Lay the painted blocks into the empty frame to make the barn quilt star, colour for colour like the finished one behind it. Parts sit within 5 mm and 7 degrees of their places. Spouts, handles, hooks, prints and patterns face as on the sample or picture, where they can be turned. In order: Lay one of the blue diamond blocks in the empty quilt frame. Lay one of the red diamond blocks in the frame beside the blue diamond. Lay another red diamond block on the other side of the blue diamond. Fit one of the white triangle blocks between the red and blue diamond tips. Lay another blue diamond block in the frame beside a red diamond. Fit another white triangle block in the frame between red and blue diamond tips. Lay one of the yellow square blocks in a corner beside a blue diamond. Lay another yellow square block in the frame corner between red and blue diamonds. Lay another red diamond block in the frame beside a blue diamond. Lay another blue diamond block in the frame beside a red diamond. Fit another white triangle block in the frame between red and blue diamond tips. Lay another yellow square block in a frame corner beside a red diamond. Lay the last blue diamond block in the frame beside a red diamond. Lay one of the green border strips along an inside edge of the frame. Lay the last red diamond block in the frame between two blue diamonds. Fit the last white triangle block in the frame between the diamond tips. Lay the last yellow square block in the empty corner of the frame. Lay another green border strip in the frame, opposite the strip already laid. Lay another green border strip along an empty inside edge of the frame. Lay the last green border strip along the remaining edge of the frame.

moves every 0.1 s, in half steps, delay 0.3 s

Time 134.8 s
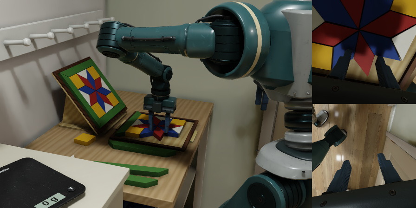C520 R606615574500600500494500600052e680577570 L506632548499600499596500473047e472540494

L500492500
L495484496
L489478490500502500500
L468476475500504500500
L442480453500504500500
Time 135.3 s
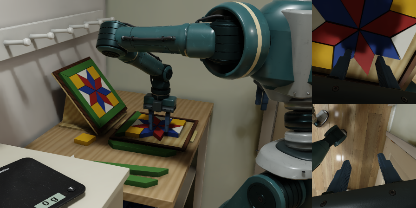C520 R606615574500600500494500600052e680577570 L506631548499600499596500473047e472540493

L421486435500506500500e469476411
L409490427500506500500
L405494424500506500500
L404498421500508500500
